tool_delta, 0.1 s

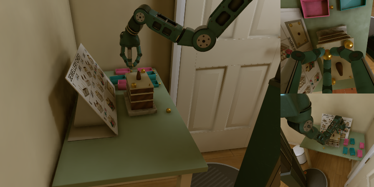R -48 350 907, 1 100 0, 85 -1 -53, 15, tips 0 -15 152, 14 8 152, -15 9 152. Base. Camera 1331, 0 49 87, 100 1 0

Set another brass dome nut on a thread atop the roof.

R490492516500499498485t500513494i484490491m516491492 B500500500
